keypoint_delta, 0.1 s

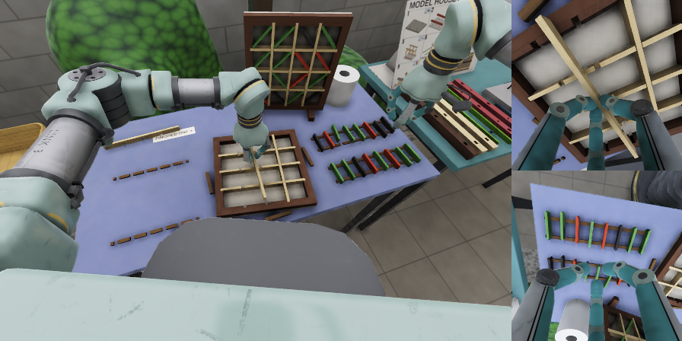R 382 422 431, 0 100 0, -100 0 7, 20, tips 0 -18 147, 16 9 146, -16 9 146. L -12 541 397, 3 100 0, 98 -2 22, 1, tips 0 12 146, 5 -4 145, -5 -4 145. Base. Camera 599, 0 84 54, 100 0 0

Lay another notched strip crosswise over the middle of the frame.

R500500500504500500495500500t500501499i500500500m500500500 L519504497528500500474502496t500475484i472518474m529518473 B500500500
